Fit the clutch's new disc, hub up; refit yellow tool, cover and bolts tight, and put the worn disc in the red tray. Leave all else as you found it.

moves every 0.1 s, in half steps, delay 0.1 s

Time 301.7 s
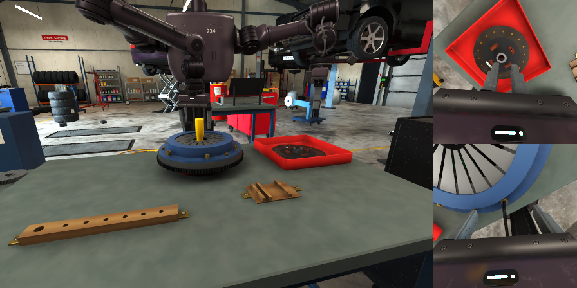C517 R478541451500600505402499522096e418444415 L586521436500600500456500410020e609440505

hold
R537500511495500497500
R575502518488498497500e601500497
R579502516490494497500e597498502
R563500503496488498500
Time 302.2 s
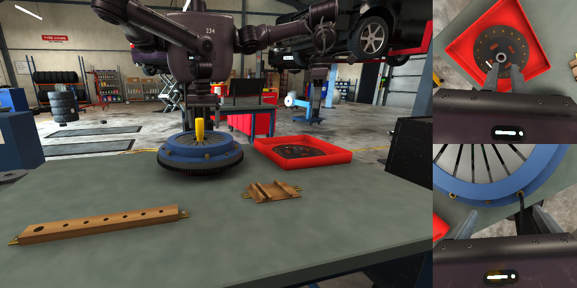C517 R488541453502600500402502520096e429444415 L586521436500600500456500410020e609439505

R544496472500484500500
R524492445501484498500
R484494441499486497500
R444500455498486499500
R431502496500484500500
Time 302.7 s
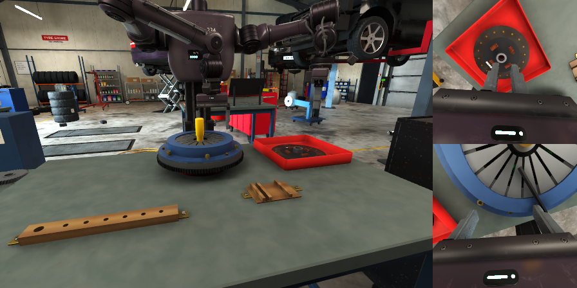C517 R494541443502600500400502507096e433442415 L586521436500600500456500410020e609439504

R437502539500484500500
R472502568500486500500e513498502
R512502581500486500500
R548500558500484500500
R563498521500484500500
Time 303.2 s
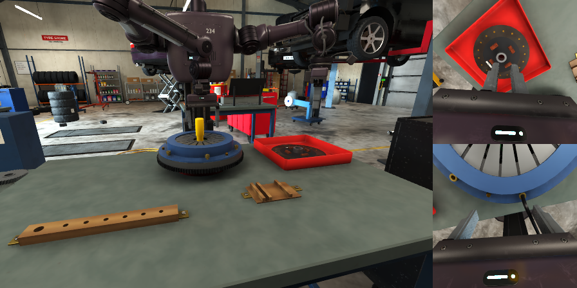C517 R487542456502600500400502492096e430442415 L586521436500600500456500410020e609440505

R553496477500486500500
R529494445500486500500
R484496441501484498500
R446500456501484498500
R429502495498486499500
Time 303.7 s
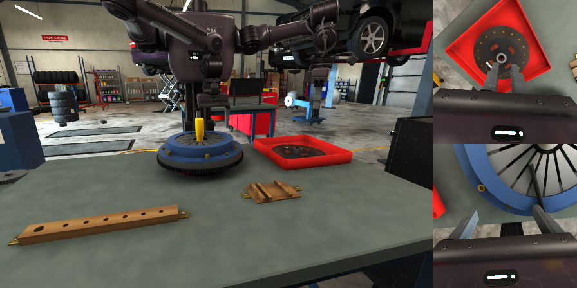C517 R492541446502600501403502476096e430441415 L586521436500600500456500410020e609439504

R434502537498486499500e464494501
R468502571500484500500e517498501
R511500583500484500500
R545500559499486502500
R562500523499486502500
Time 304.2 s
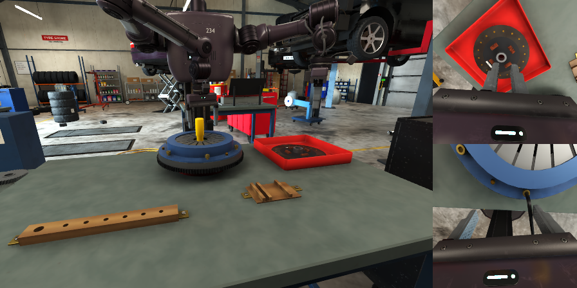C517 R486541460502600500407502463096e433440415 L586521436500600500456500410020e609439505

R553500492502484501500
R531500473501486498500
R509496471501492498500
R496492476500496500500
R485494475500488500500
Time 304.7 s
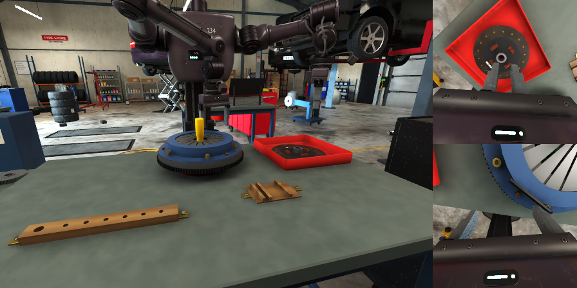C517 R496541455501600501412502453096e440440417 L586521436500600500456500410020e609439504

R474500470498476499500
R455502474498476499500
R438502486500482500500
R432502516500484500500
R439500548500484500500e479494501
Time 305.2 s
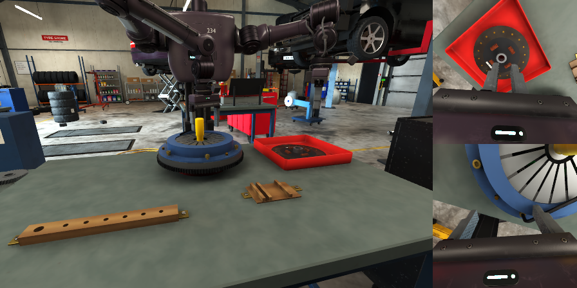C517 R486541450502600501422502438095e430438416 L586521436500600500456500410020e609439505

R472500568500486500500e526500501
R509502573497486501500e572508503
R542506556492484503500e607510513
R560510531485486504500
R553510501483492503500
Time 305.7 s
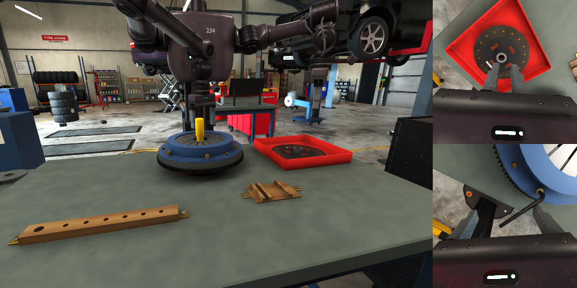C517 R488543466500600495433496426096e448439419 L586521436500600500456500410020e609439505

R534510476486498502500
R514506471491500500500
R500500476
R498494477
R499490479
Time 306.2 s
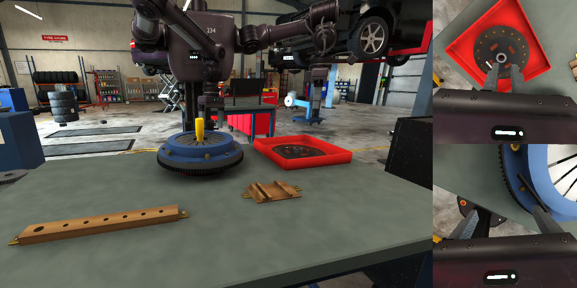C517 R493544459499599488433490426096e452439420 L586521436500600500456500410020e609439504

R498492490
hold
hold
R497500501
R494498499503496499500
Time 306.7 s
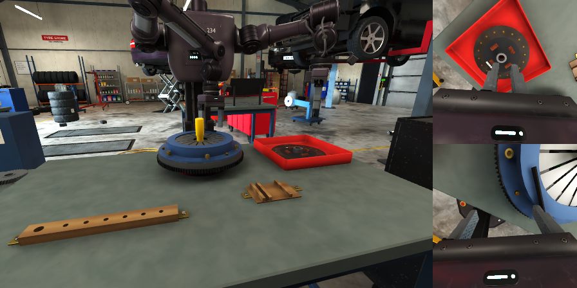C517 R493543458499599488434490426096e450438420 L586521436500600500456500410020e609439505

R481492489516474499500
R461488479527454500500
R431492482519460498500
R413498501507476499500
R432500532500484500500e462492500
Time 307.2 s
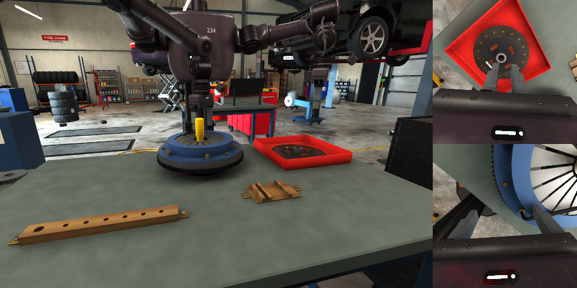C517 R482542454501600502456502410095e431436416 L586521436500600500456500410020e609439504

R461500550500486500460e504494502
R483500516499490502460e499496502
R497500470497498501460
R498500448497502501500
R496502449497500501460
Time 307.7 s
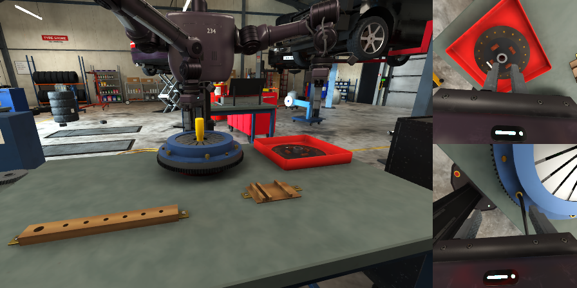C517 R475542454500600501463501407067e423434417 L587521436500600500456500410020e609439505

R495502469497500501460
R498498490498500499460
R501498503500500500460
R500498504500500500460
R499500502500500500460
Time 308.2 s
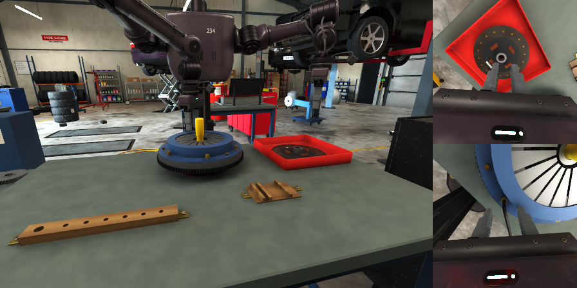C517 R475542450500600500463500407029e422434417 L586521436500600500456500410020e609439505

R497500501500500500471
hold
hold
hold
hold
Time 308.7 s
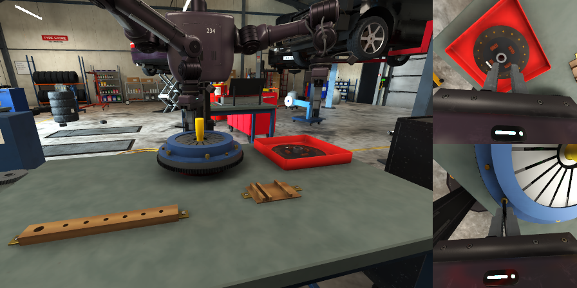C517 R475542450500600500463500407005e422434417 L586521436500600500456500410020e609439505

R500500504499540502500
R503500508501580503500
R504500506503592504500e500518496
R504500506505592504500
R505500504504592502500
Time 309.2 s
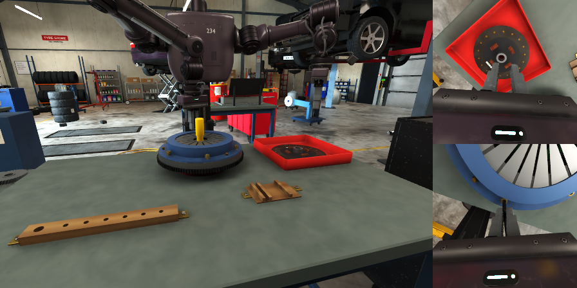C517 R476542451498600502419499441005e423436416 L586521436500600500456500410020e609439505

R505500504502592501500
R505500503500594500500e488516497
R506500501500588500500
R503500499500556500500
hold
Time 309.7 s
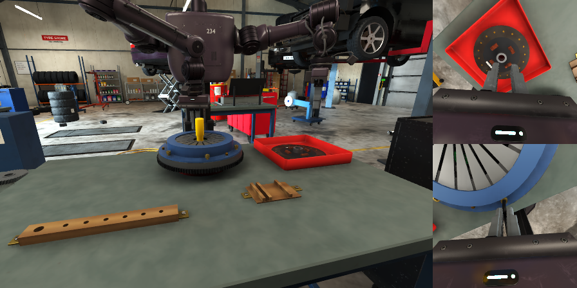C517 R478542451500600504402499518006e420442415 L586521436500600500456500410020e609440505

R498500499500508500500
hold
hold
R496500500500486500500
R496498500500472500500
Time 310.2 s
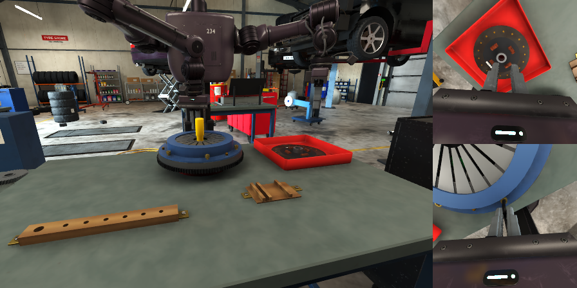C517 R478542451501600504402500520006e420442415 L586521436500600500456500410020e609440505

R496496500500480500500
R496492500
R496476500
R503460504497498501500
R539458512500486500500e545470504
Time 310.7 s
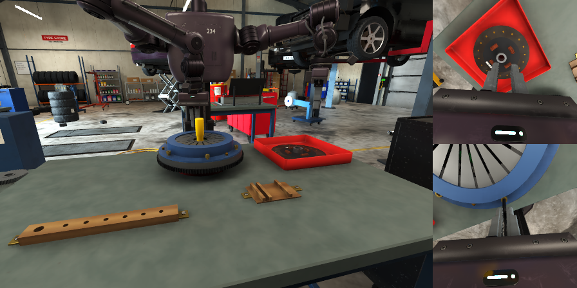C517 R478537451500600504400500508005e419439416 L586521436500600500456500410020e609440505

R576468517500472500500e583476502
R594482503500466500500e590486506
R594494480500466500500e577492510
R581498455500466500500e557494510
R562500441501470498500e540492510
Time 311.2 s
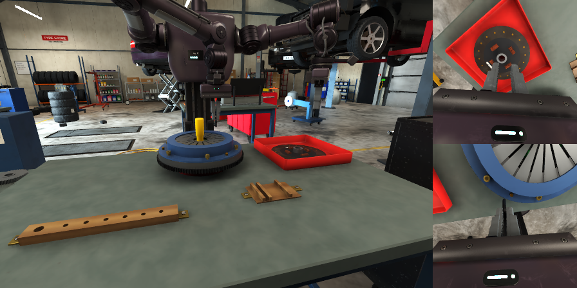C517 R500533450498600504402499481005e438435417 L587521436500600500456500410020e609439505

R532498460501482498500e520496505
R508498488e508502502
Re502500501
R496498505498500499500
R496498503
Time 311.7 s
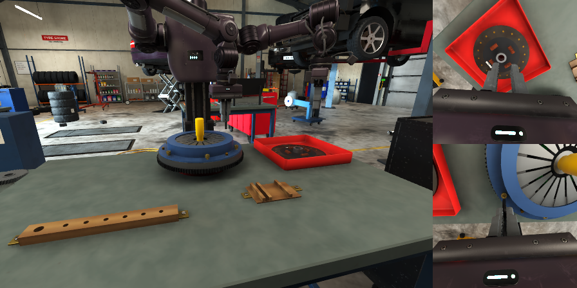C517 R506533443498600504405499469005e443433419 L586521436500600500456500410020e609439505

R497502501502500501500
R498518499520500505500
R498530499535500510500
R498528499529500509500
R498518499515500505500
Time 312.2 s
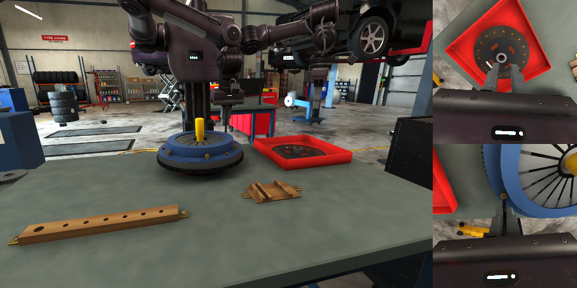C517 R506537442493598520405499469005e443438418 L586521436500600500456500410020e609439505

R497510501506500501500
R497504501
R499502497
R500502496498500499500
R498502499488496497500
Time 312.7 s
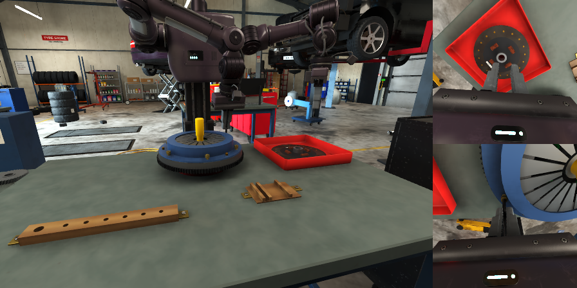C517 R507539441492597525405500469005e445441418 L586521436500600500456500410020e609439505

R496502503477494493500
R497502505471504491500
R497502507474512490500
R497500505486506493500
R496500503496496500500
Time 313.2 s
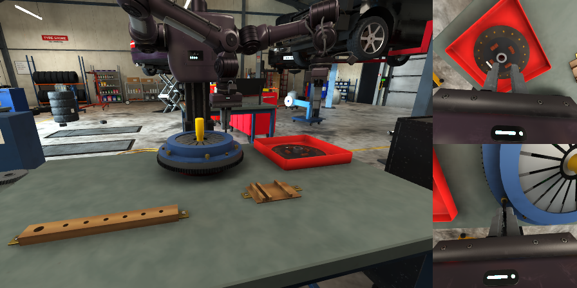C517 R506540443498600505404500472005e444439418 L586521436500600500456500410020e609439505

hold
hold
hold
hold
R499500502501526498500
R501502503500556500500
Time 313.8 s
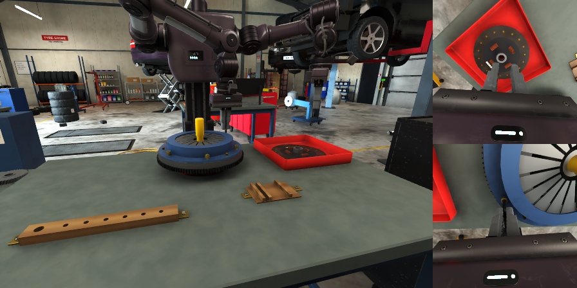C517 R506540443498600504404499472005e444439418 L586521436500600500456500410020e609439505

R504502502500578500500e495520496
R504502502500586500540
R502500501500556500540
R499500502500520500540
R496500503500504500540
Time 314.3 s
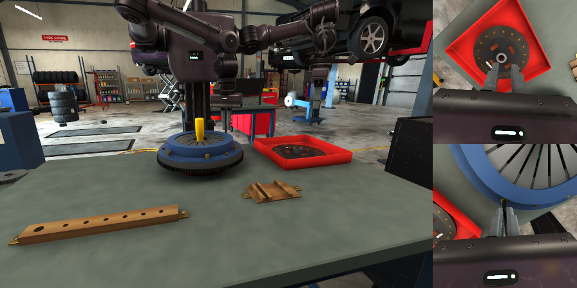C517 R508541443501600504405500530005e443443417 L586521436500600500456500410020e609439505

R496500503500500500540
R497498501500498500540
R497498501500498500540
R499498502500500500540
R499500502500500500540
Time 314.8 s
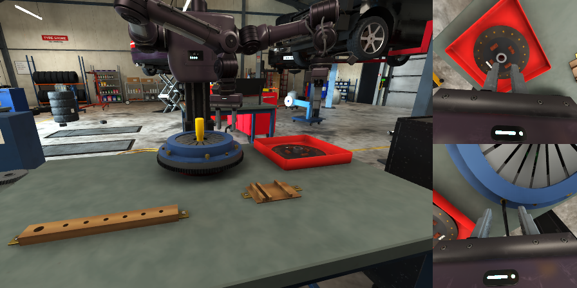C517 R508541443501600505405499531056e443444417 L586521436500600500456500410020e609439505

R497500501500500500533
hold
R496498503
hold
hold
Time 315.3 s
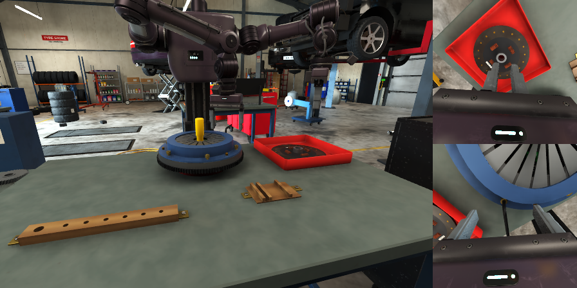C517 R508541443501600505405499531096e443444417 L586521436500600500456500410020e609439505

hold
Re495516496
Re492532494
R499500502e492536494
R527500504496500498500e528514507
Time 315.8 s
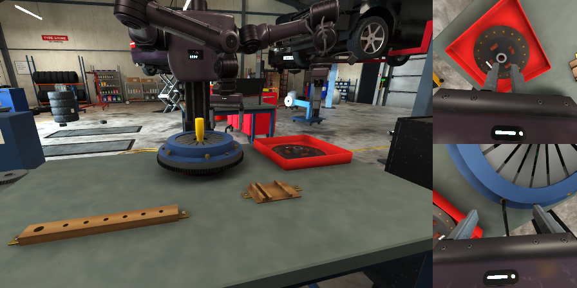C517 R508541443501600505405499531096e441449416 L586521436500600500456500410020e609439505

R567502508490500497500e574496522
R578502508490496497500 Le498496495
R565498502496490500500
R544498477498486499500
R527500449499484497500
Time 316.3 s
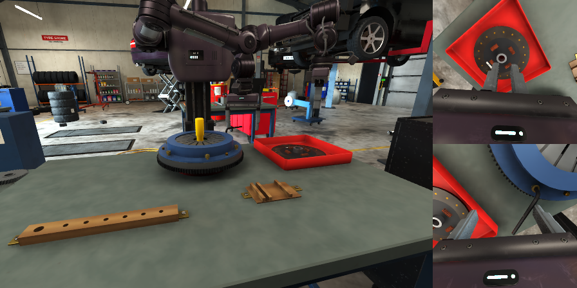C517 R524541443501600500404501526096e456448421 L587521436500600500456500410020e609439505

R493498441501486498500
R453494451500486500500
R434496486498484499500
R432498527498486499500
R460500561500486500500
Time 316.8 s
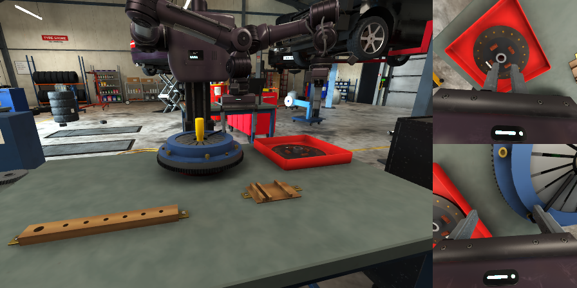C517 R516541433502600499401502512096e449445418 L586521436500600500456500410020e609439504

R501500580500486500500
R539502567500486500500
R562502536500486500500
R561500494500484500500
R543500456500484500500
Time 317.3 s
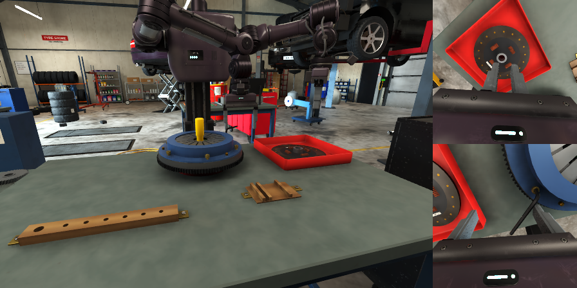C517 R523541447502600500400502498096e456447421 L587521436500600500456500410020e609439505

R502496439500486500500
R458494444500486500500
R432494476501486498500e441482479
R427498518501486498500
R453502557500486500500
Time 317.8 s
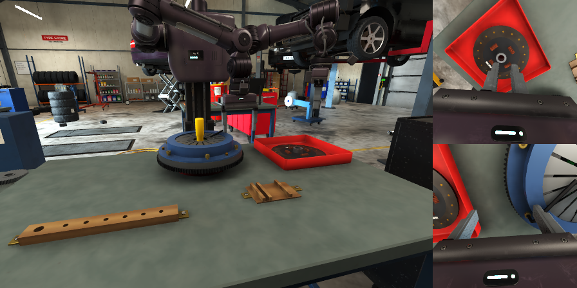C517 R515541437502600501402503483096e448443418 L586521436500600500456500410020e609439505

R492502582499486502500
R528502584502484501500
R555498546500486500500
R558500499500486500500
R547502458500486500500
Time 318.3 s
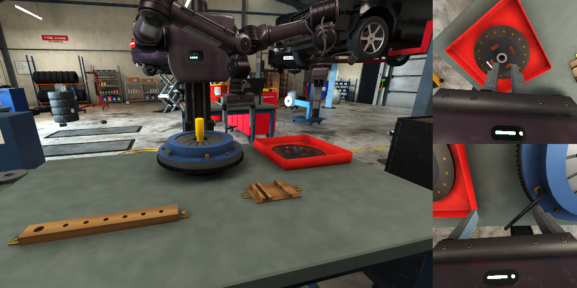C517 R522541451502600500405502470096e457444421 L587521437500600500456500410020e609439505

R517500437501486498500
R487498439501486498500
R475496459
R477492483500496500500
R472494502498490499500
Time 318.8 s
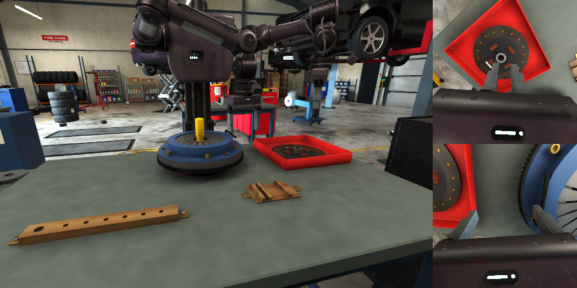C517 R523541437502600501409502459096e455443421 L586521436500600500456500410020e609439505

R461498512498478499500
R447500528500476500500e471488491
R439502544500482500500e472486493
R461502563500486500500e497494501
R494500577499486502500e531508508
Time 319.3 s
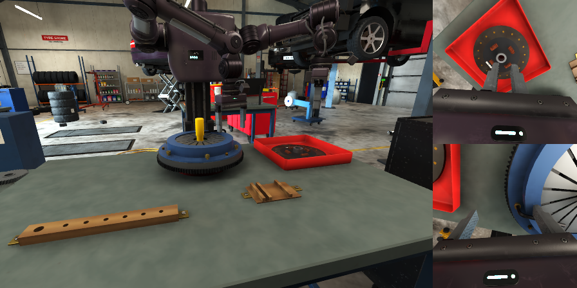C517 R511542445502600501417502445096e448440419 L586521436500600500456500410020e609439505

R529498565499486502500e552510516
R552502540502486501500e558506523
R555506502498486508500
R544510463494486517500
R523512447494490522500
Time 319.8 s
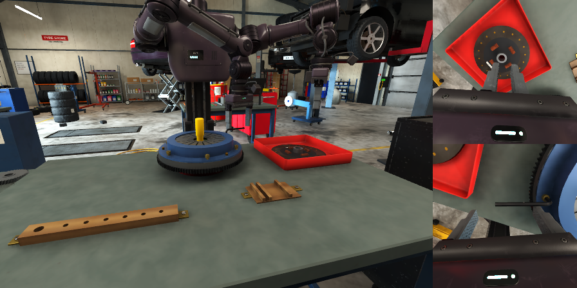C517 R522543454497600499425497434096e462441424 L586521436500600500456500410020e609439505

R502514441492496521500
R490510455493500514500e519514511
R484502477497500505500
R483496490
R482490491
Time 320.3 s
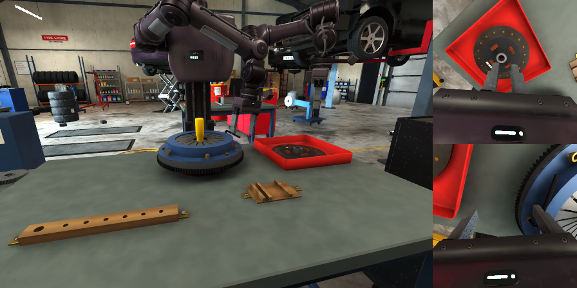C517 R522545442484599495428485432096e470442429 L586521436500600500456500410020e609439504

R485492495
hold
R496498500
hold
hold
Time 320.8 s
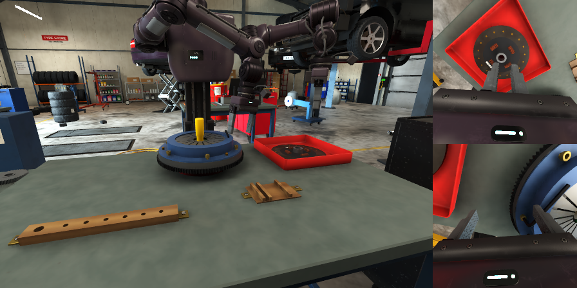C517 R520544441484599495428485432096e468441428 L586521436500600500456500410020e609439504

R472490509509474482500
R447480519516452466500
R434482531513462473500
R436494540505478489500
R461500550501484498500
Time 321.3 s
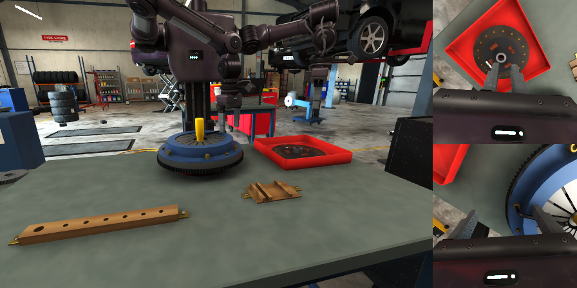C517 R509541446502600502447502415096e449438419 L586521436500600500456500410020e609439504

R485500546499486502460
R493500510499492502460
R491500467499498502460
R488502446499500502460
R489502448497500501460
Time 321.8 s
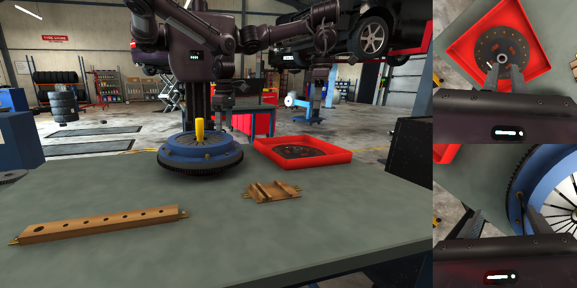C517 R505542447500600501454501411068e446437419 L587521436500600500456500410020e609439505

R494500471498500499460
R499498493500500500460
R501498503500500500460
R500498504500500500465
hold
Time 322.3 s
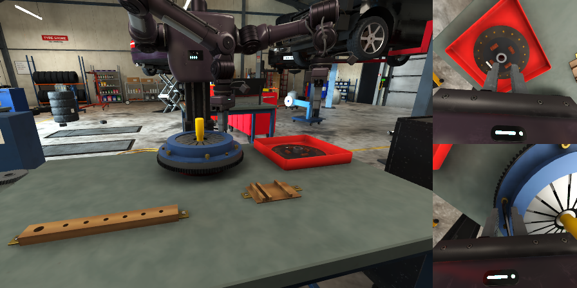C517 R505542442500600500455500411014e444437418 L586521436500600500456500410020e609439505

hold
hold
hold
hold
R500500504501540503500e505510498
R502500505503580504500
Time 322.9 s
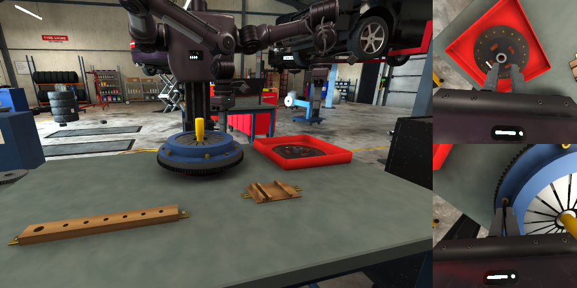C517 R505542442500600501451501413005e444438418 L586521436500600500456500410020e609439505

R504500506505592503500
R505500504505592503500
R505500504504592502500e494524495
R505500503500592500500
R505500503500592500500e498510499
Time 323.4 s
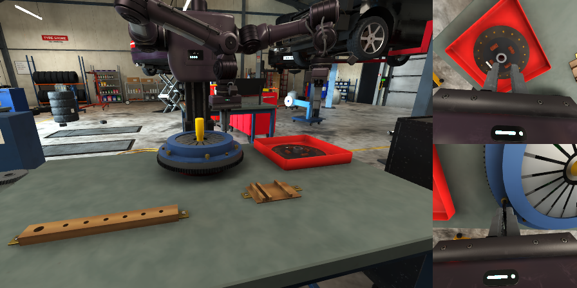C517 R506542443500600504403501474005e443444417 L586521436500600500456500410020e609439505

R504500500501588498500e497498501
R502500501500558500500
R500500500
hold
hold
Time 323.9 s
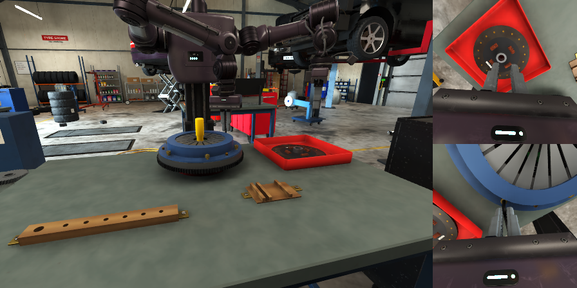C517 R508542443502600504405501531007e442445416 L586521436500600500456500410020e609440505

R497500501500482500500
R495498502500464500500
R495496502500476500500
R497490501
R497474501500498500500
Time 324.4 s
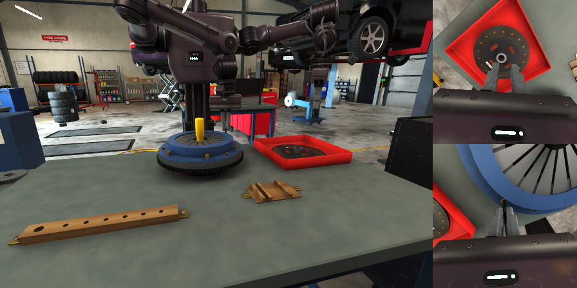C517 R507542443501600504401501514005e442444417 L586521436500600500456500410020e609440505

R502460496500496500500
R525460472500482500500
R546468440500468500500
R544482417500462500500
R524494407499462497500e520484509
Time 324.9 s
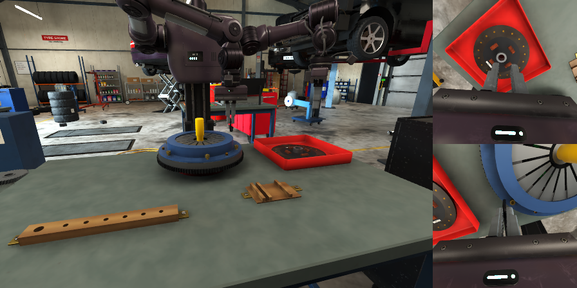C517 R513533436500600505400500501005e445438418 L586521436500600500456500410020e609440505

R497498403499462497500e502482505
R476498411498464499500
R478498448498478499500
R492498485500492500500
R499498502500498500500
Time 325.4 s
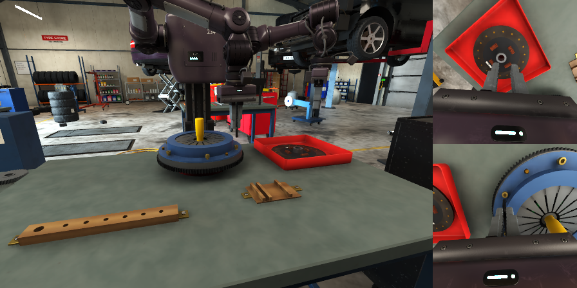C517 R513533412500600505405501469005e445434419 L586521436500600500456500410020e609440505

hold
R499502502502500501500
R496518500519496507500
R496530500533494514500
R500528500528496511500
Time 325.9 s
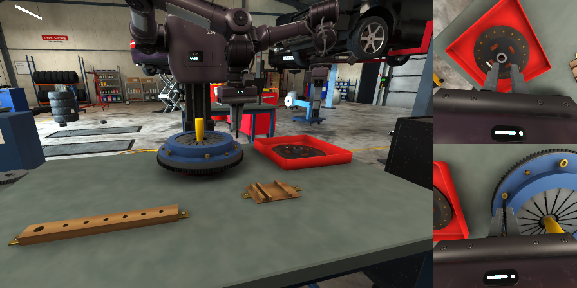C517 R513534412497599511406500467005e448436420 L586521436500600500456500410020e609440505

R503518499515500505500
R497510501505500503500
R495504502
R496504498
R497504496498500499500
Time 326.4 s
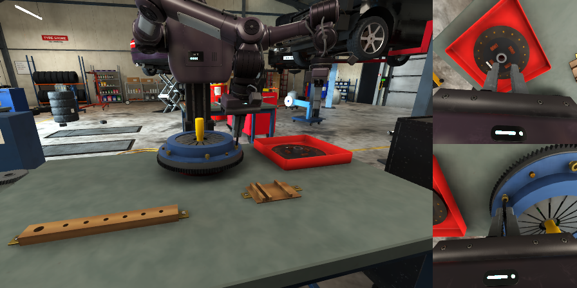C517 R514539412491596525406500466005e456441422 L586521436500600500456500410020e609440505

R496506498488496497500
R495506502477494491500
R495508506472504489500
R497506507474512490500
R497506507485506495500
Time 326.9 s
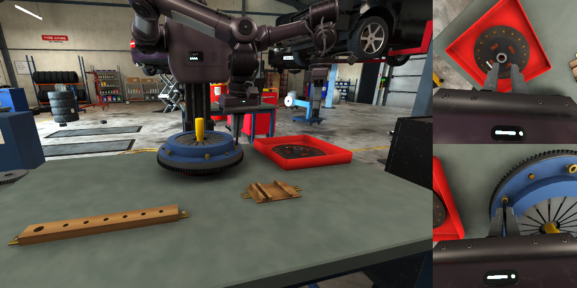C517 R514539412496599511406500465005e450439420 L586521436500600500456500410020e609440505

R496506505496498498500
R496506503500496500500
hold
hold
hold
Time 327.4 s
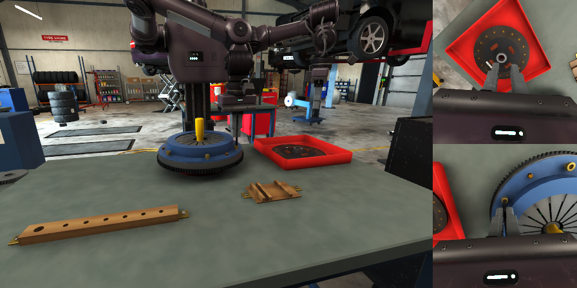C517 R514539412498600505406500466005e448438419 L586521436500600500456500410020e609440505

R497498501519500507500
R496494498534500512500
R499494497529500509500
R499498502515500505500
R496500503505500503500
